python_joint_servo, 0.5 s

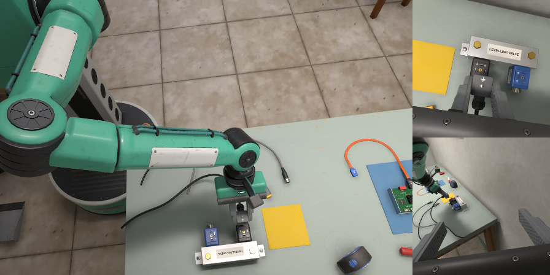R joints 37 11 -13 131 -120 86 -5, 521 -36 358, 44 85 -30, 89 -46 3, 110. L joints 103 -4 118 106 -66 -67 70, 541 569 99, 46 1 -89, 2 -100 0, 27. Torso joints 553. Camera 710 502 846, -47 0 -88, 11 99 -5
right.servo_j([0.651, 0.188, -0.231, 2.281, -2.099, 1.499, -0.090])
right.gripper.move(0.110)
left.servo_j([1.797, -0.065, 2.056, 1.844, -1.159, -1.170, 1.228])
left.gripper.move(0.027)
torso.move(0.553)

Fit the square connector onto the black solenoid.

left.servo_j([1.763, -0.057, 2.061, 1.744, -1.191, -1.141, 1.301])
left.gripper.move(0.000)
